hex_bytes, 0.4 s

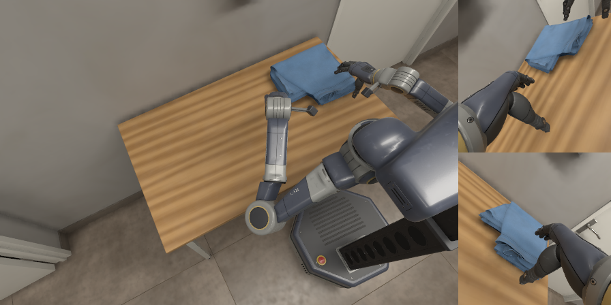R 400 874 731, -16 95 25, -49 -30 82, 96, tips 15 -12 123, 21 106 124, 4 107 125, -13 107 121, -28 104 102. L 122 844 577, 0 100 5, -13 5 -99, 96, tips 15 12 123, 21 -104 125, 4 -107 126, -13 -107 122, -28 -101 104. Base. Camera 1794, -6 89 45, 100 7 0

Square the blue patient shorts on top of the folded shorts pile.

7627006508DD7EB7B200080080080080080080080080080080080080080080080083291A75D85280777B000800800800800800800800800800800800800800800800800800800
